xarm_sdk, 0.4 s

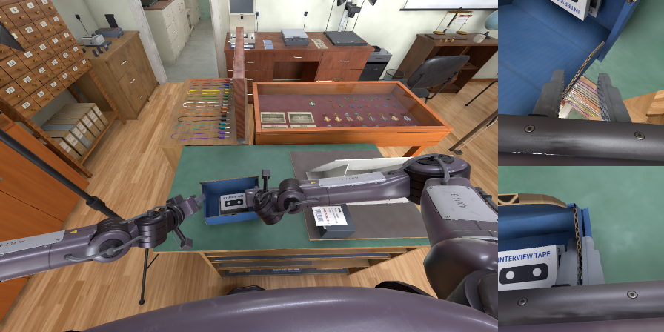R 494 -90 142, 74 0 -68, -2 -100 -2, 3. L 453 132 180, 69 -33 -65, -6 86 -50, 34. Base. Camera 129 -8 741, 63 -8 -78, -12 -99 0
right.set_servo_cartesian([494.2, -89.9, 141.9, -178.1, -47.3, -2.7])
right.set_gripper_position(19)
left.set_servo_cartesian([452.8, 132.2, 179.7, -142.2, 34.9, -152.1])
left.set_gripper_position(265)
base.move(0.0, 0.0, 0.0)

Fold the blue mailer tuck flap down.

right.set_servo_cartesian([495.3, -90.3, 138.4, -178.3, -46.7, -2.6])
right.set_gripper_position(25)
left.set_servo_cartesian([453.8, 156.9, 197.3, -129.6, 2.2, -150.9])
left.set_gripper_position(309)
base.move(-0.1, -0.1, 0.0)
